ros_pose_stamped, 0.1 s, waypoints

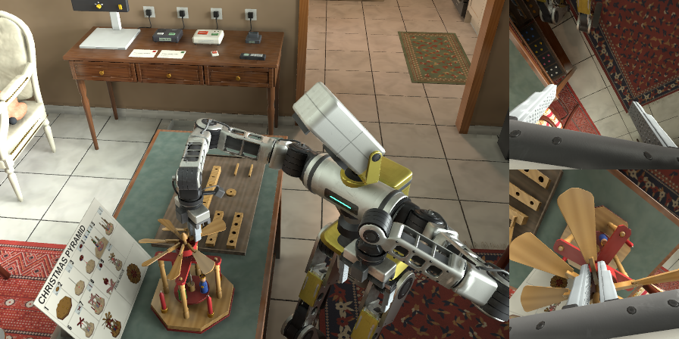R 428 -274 1065, 1 0 -100, 10 100 0, 13. L 311 230 1150, 0 0 -100, 0 100 0, 110. Base. Camera 1022 627 2097, -54 -59 -60, -72 69 -2
right_pose: {position: {x: 0.4280, y: -0.2741, z: 1.0649}, orientation: {x: 0.049, y: 0.999, z: 0.001, w: 0.004}}
right_gripper: {position: 0.0128}
left_pose: {position: {x: 0.3107, y: 0.2297, z: 1.1502}, orientation: {x: 0.000, y: -1.000, z: 0.000, w: 0.000}}
left_gripper: {position: 0.1100}
base: {forward: 0.0000, left: 0.0000, turn_left: 0.000}

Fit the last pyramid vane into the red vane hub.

right_pose: {position: {x: 0.4280, y: -0.2741, z: 1.0849}, orientation: {x: 0.053, y: 0.999, z: 0.001, w: -0.001}}
left_pose: {position: {x: 0.3114, y: 0.2296, z: 1.1501}, orientation: {x: 0.000, y: -1.000, z: 0.000, w: 0.000}}
base: {forward: 0.0000, left: 0.0000, turn_left: 0.001}
